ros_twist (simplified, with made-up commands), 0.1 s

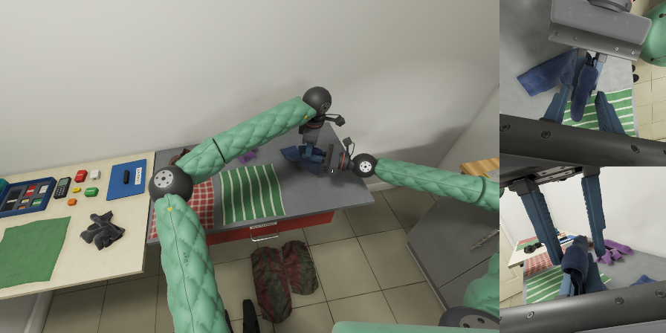R 742 -195 930, 59 81 1, 81 -59 0, 8. L 735 -205 959, 0 0 -100, -81 59 0, 39. Base. Camera 145 148 1645, 64 -13 -75, -28 -96 -7

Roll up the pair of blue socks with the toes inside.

right_twist: {linear: {x: 0.000, y: 0.000, z: 0.000}, angular: {x: 0.00, y: 0.00, z: 0.00}}
right_gripper: {position: 0.007}
left_twist: {linear: {x: 0.004, y: -0.002, z: 0.093}, angular: {x: 0.00, y: 0.00, z: 0.00}}
left_gripper: {position: 0.045}
cmd_vel: {linear: {x: 0.000, y: 0.000}, angular: {z: 0.00}}
